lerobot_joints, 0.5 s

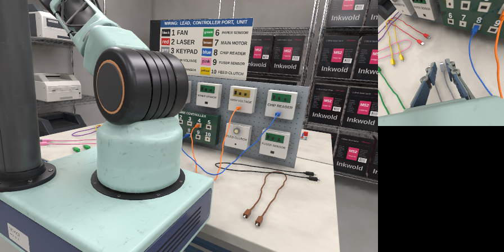R joints -77 61 -58 126 138 55 -116, 511 305 65, 52 47 -71, 66 -75 -1, 29. Torso joints 417. Base. Camera -254 -241 369, 85 46 -24, 49 -87 7
{"j1.pos": -76.9, "j2.pos": 60.8, "j3.pos": -58.0, "j4.pos": 126.1, "j5.pos": 137.9, "j6.pos": 55.1, "j7.pos": -115.8, "grip.pos": 21, "t1.pos": 417.4, "forward.pos": 0.0, "left.pos": 0.0, "turn_left.pos": 0.0}

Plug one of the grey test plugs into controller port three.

{"j1.pos": -76.4, "j2.pos": 65.3, "j3.pos": -55.2, "j4.pos": 124.7, "j5.pos": 143.3, "j6.pos": 55.6, "j7.pos": -117.1, "grip.pos": 21, "t1.pos": 417.4, "forward.pos": 0.2, "left.pos": 0.0, "turn_left.pos": 0.0}
